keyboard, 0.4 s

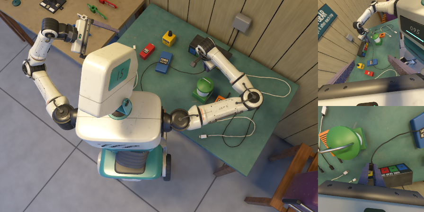R 230 1200 641, 17 98 10, -51 0 86, 16. L -228 929 609, 79 60 7, -23 40 -89, 128. Base. Camera 2095, -2 94 33, 100 3 0

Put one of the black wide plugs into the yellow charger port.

R> d46 f30 w13 q16 x16
